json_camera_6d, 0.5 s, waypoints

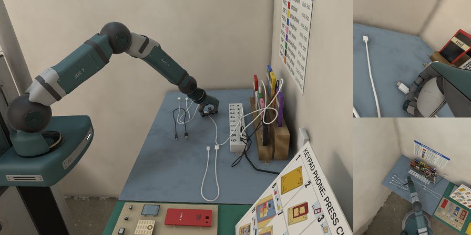R 149 -6 1299, 3 79 62, 92 -26 28, 0, tips 18 35 106, 19 50 107, 7 44 68. Base. Camera 606, -11 -88 -46
{"arm": {"position": [0.149, -0.006, 1.299], "rotation": [-0.385, -0.558, 0.735, 0.922, -0.261, 0.285], "gripper": 0.000, "thumb": [0.018, 0.035, 0.106], "index": [0.019, 0.050, 0.107], "middle": [0.007, 0.044, 0.068]}, "base": [0.000, 0.000, 0.000]}

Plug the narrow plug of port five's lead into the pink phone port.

{"arm": {"position": [0.146, -0.030, 1.286], "rotation": [-0.385, -0.558, 0.736, 0.922, -0.261, 0.285], "gripper": 0.000, "thumb": [0.018, 0.038, 0.105], "index": [0.021, 0.046, 0.105], "middle": [0.007, 0.044, 0.065]}, "base": [0.000, 0.000, 0.000]}
